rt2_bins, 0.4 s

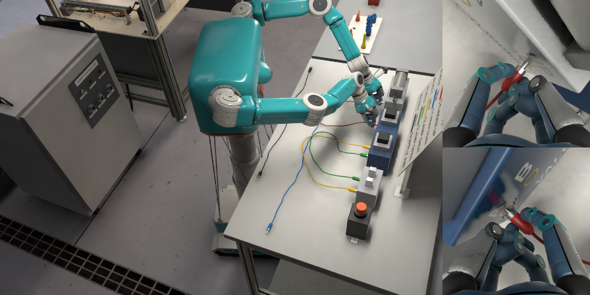R 575 0 68, 44 -22 -87, -78 38 -49, 0, tips 0 16 98, 16 0 127, 0 -16 72, -5 0 122. L 613 125 67, 48 -14 -86, 83 -24 50, 0, tips 0 -16 97, 11 0 125, 0 16 73, -11 0 124. Base. Camera 319 -1294 1437, -21 63 -75, 98 13 -16

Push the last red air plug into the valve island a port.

0 128 128 128 128 128 128 255 128 128 128 128 128 128 128 128 128 128 128 128 128 128 128 128 128 128 255 128 128 128 137 128 129 128 128 128 120 128 129 128 128 128
